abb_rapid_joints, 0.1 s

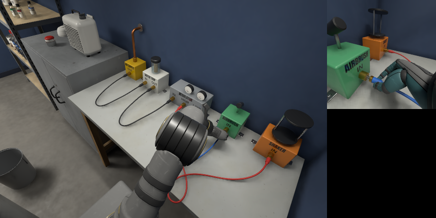R joints 2 38 21 99 96 -55 -6, 601 9 44, 62 2 -78, 3 -100 -1, 2, tips 14 29 105, 13 50 106, 5 38 52. Torso joints 465. Base. Camera 61 -100 651, 55 47 -69, 67 -74 3
MoveAbsJ [2.0,37.9,21.1,98.5,96.0,-55.4,-6.1], vmax, fine, tool0;
g_MoveTo 2.3;
Set_thumb [13.7,28.7,104.6];
Set_index [13.0,49.6,105.8];
Set_middle [5.5,37.6,52.1];
Set_torso [464.6];
Set_base [0.0,0.0,0.0];

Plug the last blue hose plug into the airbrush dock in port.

MoveAbsJ [1.9,38.8,21.0,96.9,96.0,-55.4,-6.8], vmax, fine, tool0;
g_MoveTo 0.0;
Set_thumb [17.7,57.5,90.7];
Set_index [19.1,21.6,90.8];
Set_middle [5.4,37.7,52.9];
Set_base [0.2,0.0,0.0];
